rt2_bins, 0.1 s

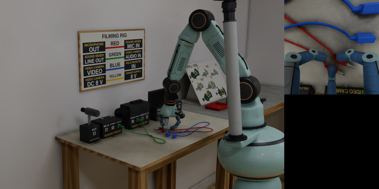R 367 67 13, 15 -11 -98, 59 81 0, 24, tips 0 -20 133, 17 10 133, -17 10 133. Base. Camera -743 1527 603, 65 -73 -21, -75 -66 0

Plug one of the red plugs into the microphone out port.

0 128 128 126 128 128 128 212 128 128 128 128 128 128 128 128 128 128 128 128
